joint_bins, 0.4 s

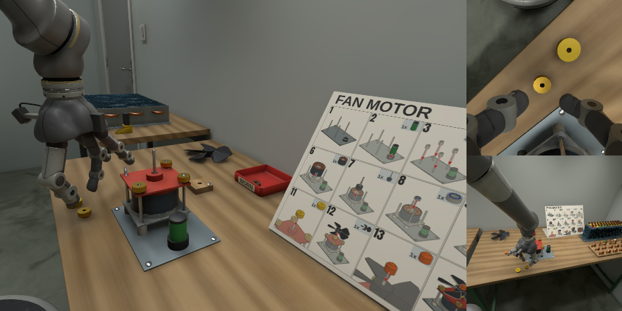R joints 47 14 -3 124 -8 48 -104, 340 -318 864, 3 3 -100, 80 60 4, 33, tips 0 -29 176, 30 124 157, 0 27 178, -30 124 157. Torso joints 658. Camera 223 -852 1111, 66 67 -33, 73 -69 5

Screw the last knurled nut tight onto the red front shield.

128 130 128 129 130 123 129 57 128 128 128 128 128 128 128 128 128 128 128 128 128
